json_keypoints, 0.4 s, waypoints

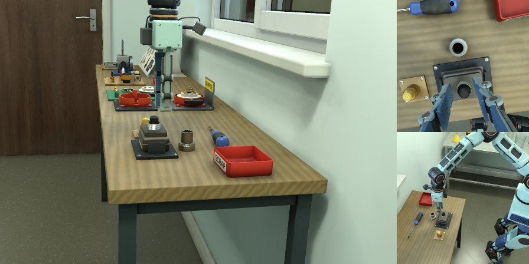R 513 251 922, 1 0 -100, 32 -95 0, 36. Base. Camera 587 -805 1139, 1 96 -26, 100 0 4
{"arm": {"points": [511.6, 251.4, 1042.2, 503.9, 277.8, 922.1, 521.9, 225.0, 922.3]}, "base": [0.0, 0.0, 0.000]}

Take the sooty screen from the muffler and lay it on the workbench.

{"arm": {"points": [493.1, 246.9, 1037.8, 484.7, 273.0, 917.7, 502.7, 220.1, 918.0]}, "base": [-0.4, 0.0, 0.000]}
